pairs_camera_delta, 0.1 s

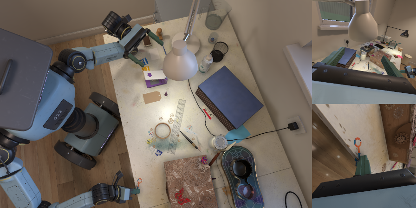R -94 435 1003, 69 24 68, 72 -13 -68, 0. L -20 -204 810, 77 63 -10, -64 75 -14, 110. Camera 1099, 0 -27 -96

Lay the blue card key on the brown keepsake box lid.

R: position x=-6 y=-1 z=-6 rotation rx=+0.0 ry=+0.8 rz=-0.7 grip=+15 | L: position x=+0 y=+0 z=+0
